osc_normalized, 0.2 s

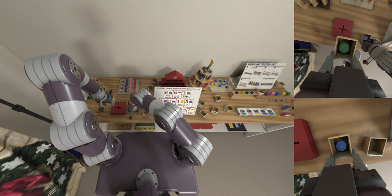R 423 118 61, 18 0 -98, -1 -100 0, 52. L 378 286 297, 16 -1 -99, -1 -100 1, 52. Base. Head 0 57. Camera 13 2 939, 54 0 -84, 0 -100 0

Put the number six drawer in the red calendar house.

[0.005, -0.045, 0.189, 0.000, 0.000, 0.000, 0.11, 0.000, 0.000, 0.000, 0.000, 0.000, 0.000, 0.11, 0.000, 0.000, 0.000, 0.000, 0.000]
